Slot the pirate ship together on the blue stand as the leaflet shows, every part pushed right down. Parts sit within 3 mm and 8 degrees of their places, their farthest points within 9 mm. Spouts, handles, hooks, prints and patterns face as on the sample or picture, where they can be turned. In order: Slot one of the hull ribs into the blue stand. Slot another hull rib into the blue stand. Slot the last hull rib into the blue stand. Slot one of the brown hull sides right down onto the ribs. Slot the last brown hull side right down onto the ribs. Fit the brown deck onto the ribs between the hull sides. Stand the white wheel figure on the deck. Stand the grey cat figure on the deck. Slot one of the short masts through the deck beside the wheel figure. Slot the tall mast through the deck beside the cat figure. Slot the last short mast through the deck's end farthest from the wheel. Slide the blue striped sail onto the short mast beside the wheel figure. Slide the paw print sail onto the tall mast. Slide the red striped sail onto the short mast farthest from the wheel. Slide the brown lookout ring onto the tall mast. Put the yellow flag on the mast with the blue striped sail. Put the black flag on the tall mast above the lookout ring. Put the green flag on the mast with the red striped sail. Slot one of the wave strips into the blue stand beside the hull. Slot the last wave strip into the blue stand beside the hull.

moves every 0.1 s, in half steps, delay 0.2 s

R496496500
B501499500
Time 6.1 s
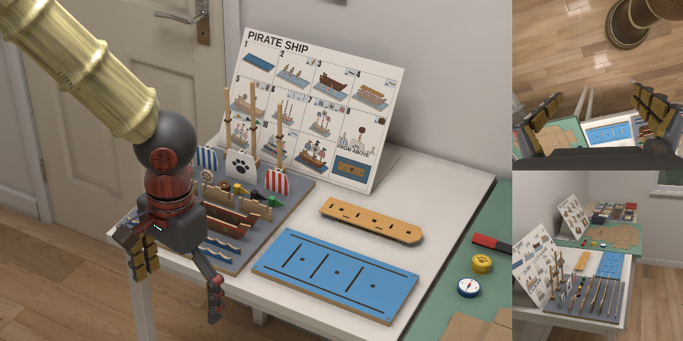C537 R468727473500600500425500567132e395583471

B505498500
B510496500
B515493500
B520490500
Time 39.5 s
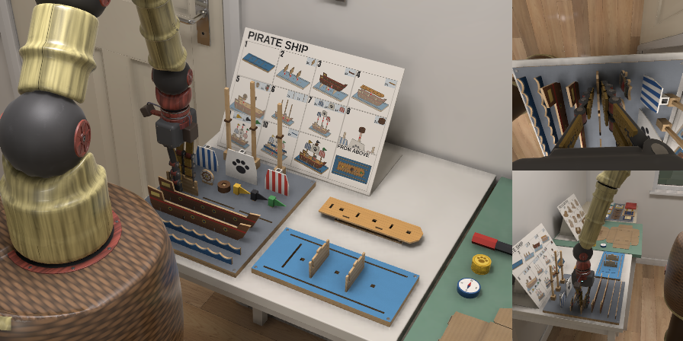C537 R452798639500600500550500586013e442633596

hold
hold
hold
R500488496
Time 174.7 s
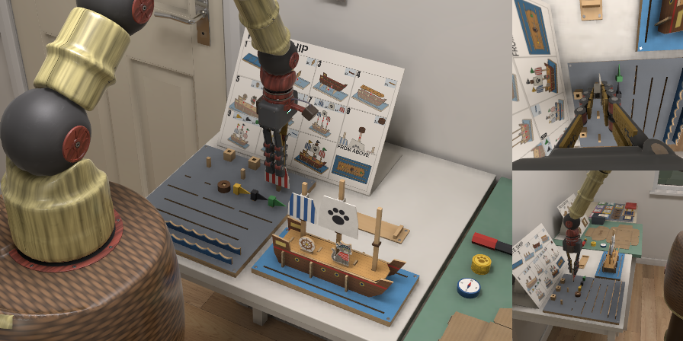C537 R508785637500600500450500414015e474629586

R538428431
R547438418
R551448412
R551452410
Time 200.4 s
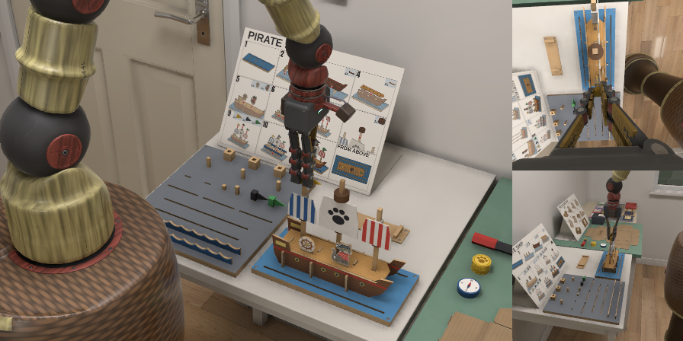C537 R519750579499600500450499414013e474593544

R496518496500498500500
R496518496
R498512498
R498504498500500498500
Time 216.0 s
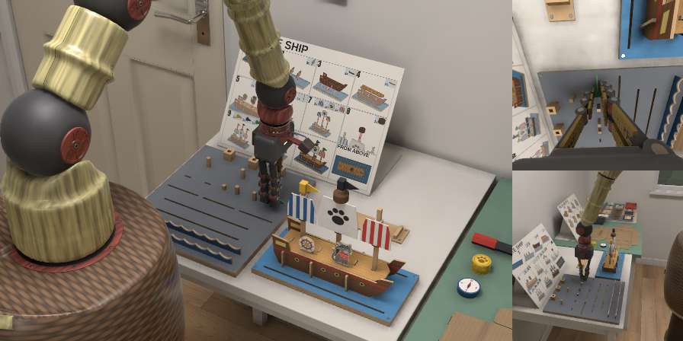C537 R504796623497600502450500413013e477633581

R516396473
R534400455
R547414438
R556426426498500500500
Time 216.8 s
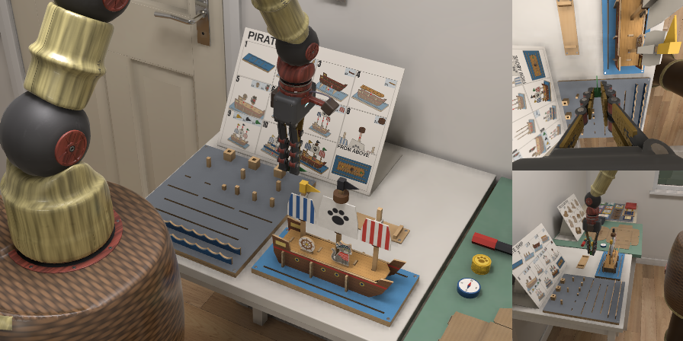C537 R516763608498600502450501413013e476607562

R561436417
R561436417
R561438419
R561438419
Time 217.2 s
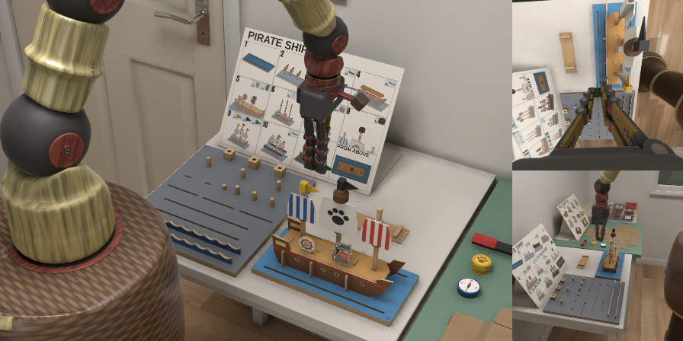C537 R528750591499600502450501413013e479598549

R561436419498500498500
R561438417
R559448419
R554486426
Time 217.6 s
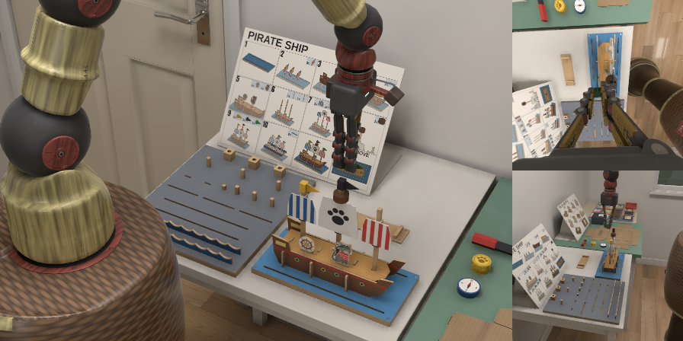C537 R541738575499600502450501414013e479592537

R545530437496502498500
R527562462
R509568487498500498500
R498554500
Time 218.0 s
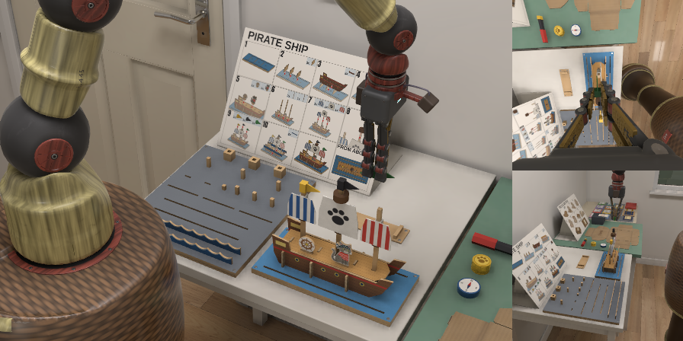C537 R552735560499600501449500414013e484592530

R494532502
R494512500
Re519504508
hold
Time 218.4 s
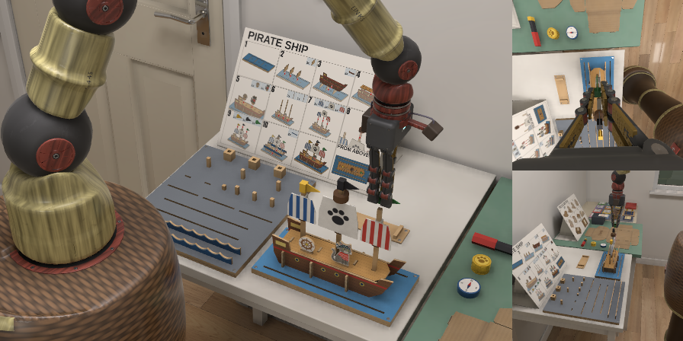C537 R554746558500600500449500414013e489598531

hold
R500506502
R498512502
R498516500500502500500
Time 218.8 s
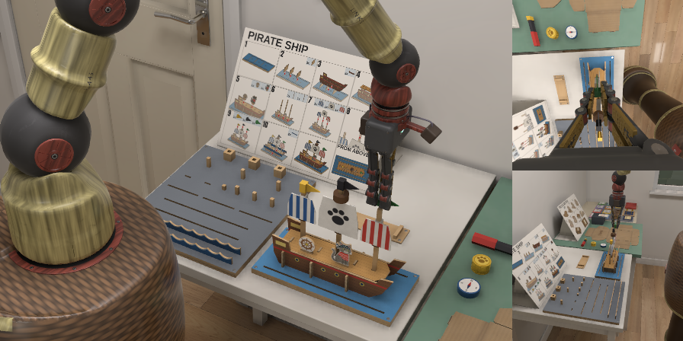C537 R554747558500600500449500414013e490598531

R498516500
R496518498
R494520498500498498500
R494520500
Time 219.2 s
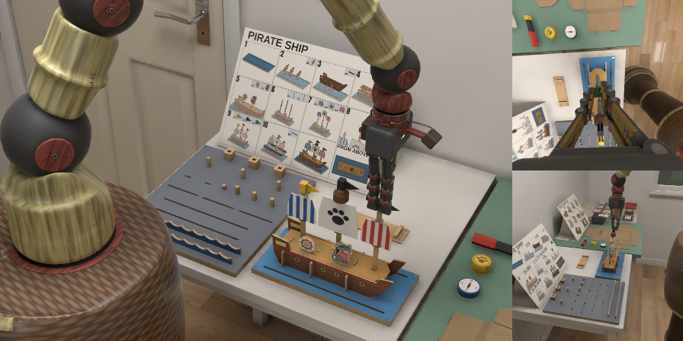C537 R554750558500600500449500414013e492600532

R496518500
hold
hold
hold
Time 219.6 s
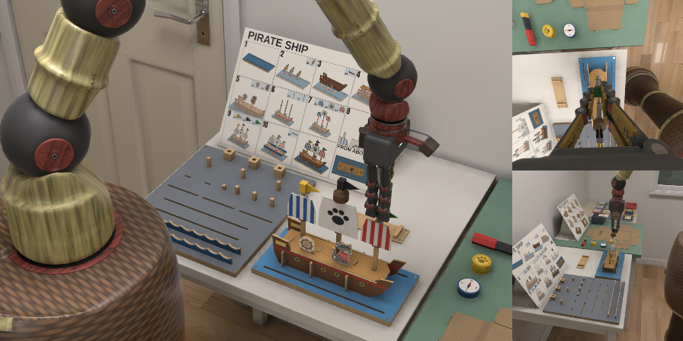C537 R554754558500600500449501414013e494602533

R496500500
hold
hold
R496500498500500500510
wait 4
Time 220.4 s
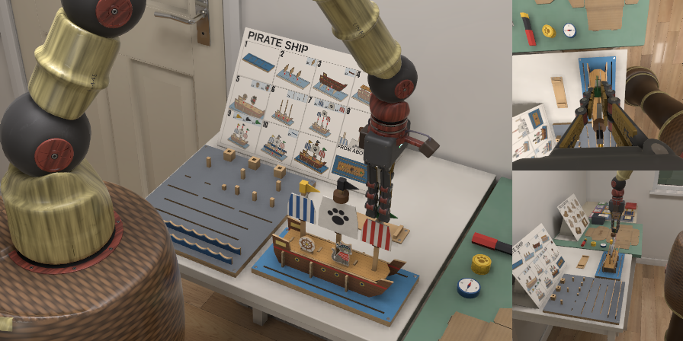C537 R554754558500600500449501414013e494602533

hold
R496488500
R496476500
R498452500
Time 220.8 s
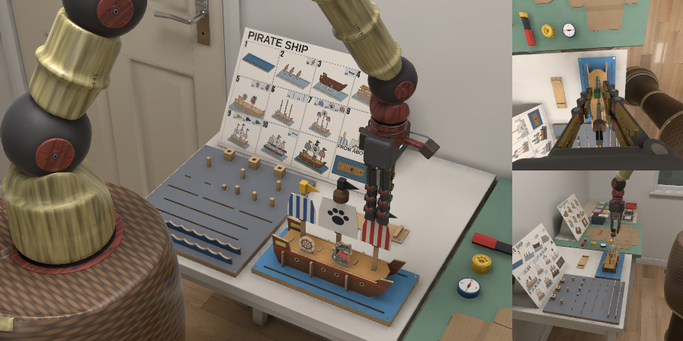C537 R554755558500600500449500414023e494602533

R498422500
R490402505500500500492
R473396512
R446426522
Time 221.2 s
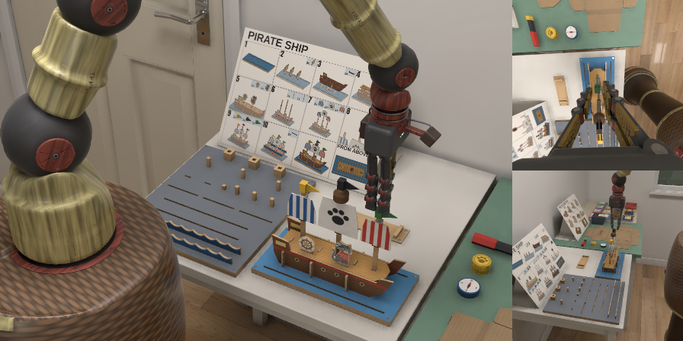C537 R554746558500600500449501414023e490597531

R419474534
R400518542
R398538546e477498534
R398542544
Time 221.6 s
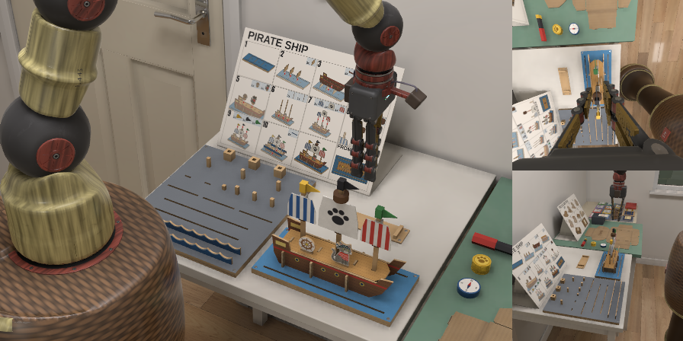C537 R544732562501600500449501414023e478587530

R398542542
R396542540
R398540540
R398542542
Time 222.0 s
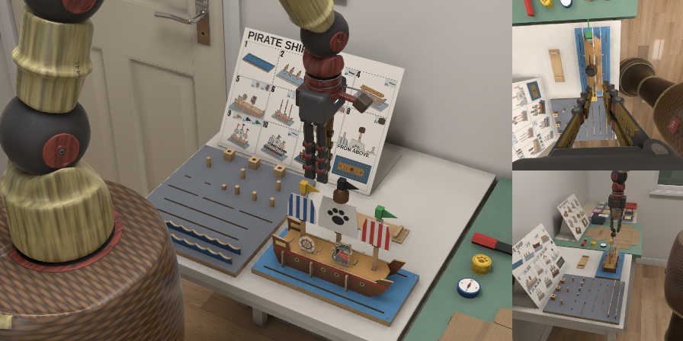C537 R523741572501600500449500414021e472587537

R398542542
R400542542
R400542540
R400542542
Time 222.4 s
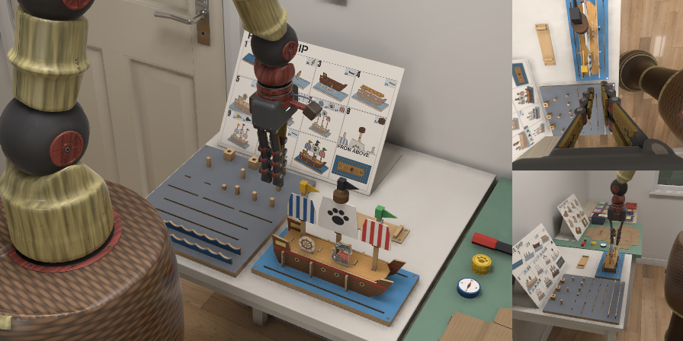C537 R503750580501600500449500414015e465589545

R398544540
R400544540
R400544540
R409554539
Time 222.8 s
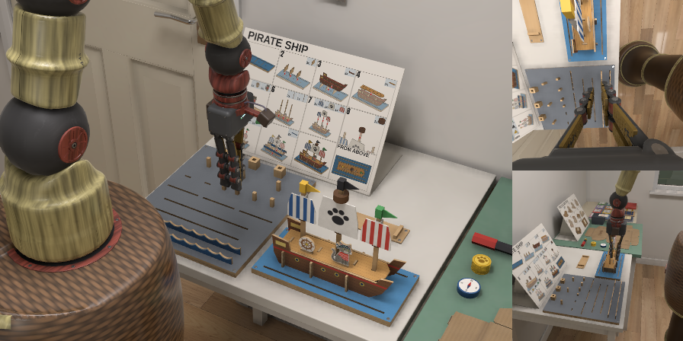C537 R482759589501600500449500414015e458593556

R419570532
R442590521
R469602514
R488606503
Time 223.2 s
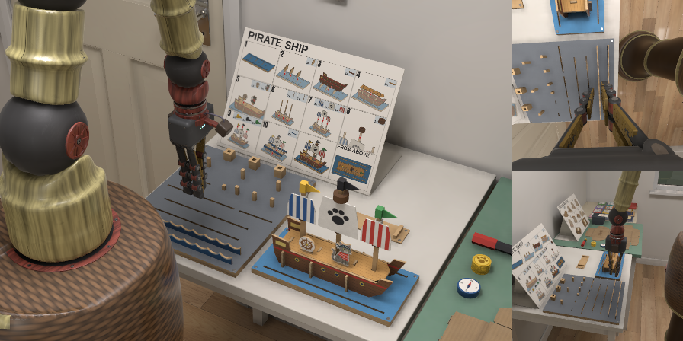C537 R463771597501600499449500414015e450602569

R498598498
R500578496
R500552496
R500526498
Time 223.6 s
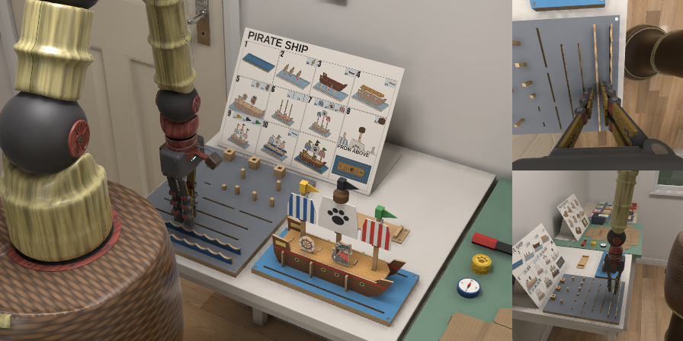C537 R459792599500600499449500414015e451620582

R500508498500500500500
hold
hold
R502498498500500500485
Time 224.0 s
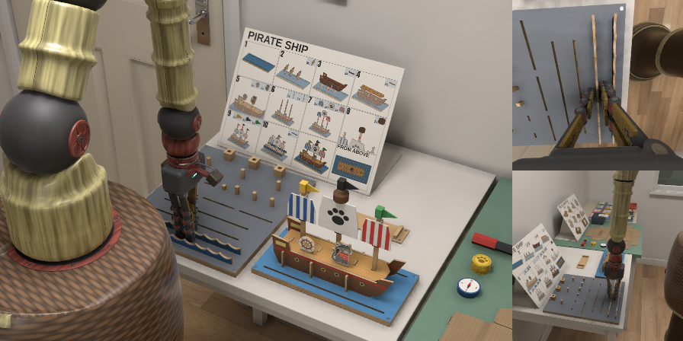C537 R458800599500600500449500414015e453627585

hold
hold
hold
hold
